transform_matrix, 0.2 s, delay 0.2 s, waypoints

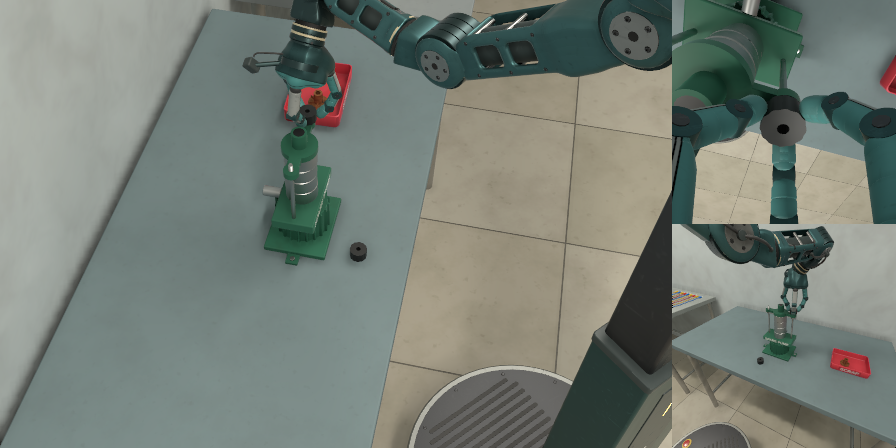R 562 182 255, 0 0 -100, 52 -86 0, 28, tips 0 -23 152, 19 11 152, -19 11 153. Base. Camera -369 773 1363, 50 -35 -79, -57 -82 0
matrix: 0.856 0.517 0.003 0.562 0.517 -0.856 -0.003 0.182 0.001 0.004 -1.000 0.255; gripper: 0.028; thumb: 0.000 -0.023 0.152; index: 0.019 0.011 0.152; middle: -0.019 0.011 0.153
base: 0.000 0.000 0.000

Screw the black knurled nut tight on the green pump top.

matrix: 0.941 -0.340 0.000 0.562 -0.340 -0.941 -0.003 0.182 0.001 0.003 -1.000 0.255; gripper: 0.010; thumb: 0.000 -0.005 0.143; index: -0.003 -0.002 0.139; middle: 0.004 -0.002 0.139
